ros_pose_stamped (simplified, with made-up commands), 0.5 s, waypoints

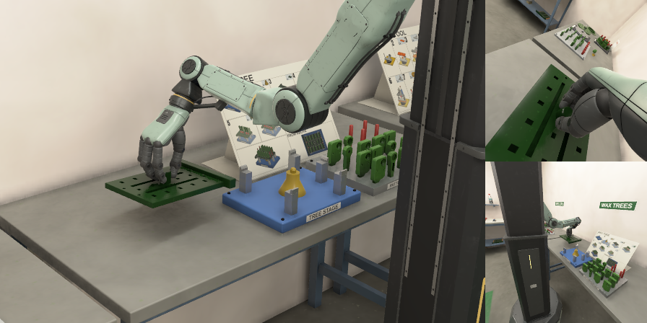R 339 -498 107, 0 0 -100, 96 28 0, 18, tips 20 36 149, 28 73 150, 4 73 150, -16 67 146. Base. Camera 1060 1113 863, -47 -80 -38, -87 50 2
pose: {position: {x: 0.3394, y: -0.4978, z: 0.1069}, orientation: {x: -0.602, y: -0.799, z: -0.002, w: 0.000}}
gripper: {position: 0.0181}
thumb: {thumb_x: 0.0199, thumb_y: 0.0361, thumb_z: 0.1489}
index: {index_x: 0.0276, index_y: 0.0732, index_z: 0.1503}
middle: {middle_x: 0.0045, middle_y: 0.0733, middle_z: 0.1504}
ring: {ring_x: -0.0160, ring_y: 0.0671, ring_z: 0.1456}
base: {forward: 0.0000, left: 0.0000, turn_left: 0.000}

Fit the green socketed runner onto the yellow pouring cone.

pose: {position: {x: 0.3064, y: -0.4924, z: 0.1361}, orientation: {x: -0.717, y: -0.697, z: 0.002, w: 0.001}}
gripper: {position: 0.0030}
thumb: {thumb_x: 0.0220, thumb_y: 0.0628, thumb_z: 0.1398}
index: {index_x: 0.0266, index_y: 0.0578, index_z: 0.1451}
middle: {middle_x: 0.0053, middle_y: 0.0655, middle_z: 0.1471}
base: {forward: 0.0001, left: 0.0000, turn_left: 0.000}
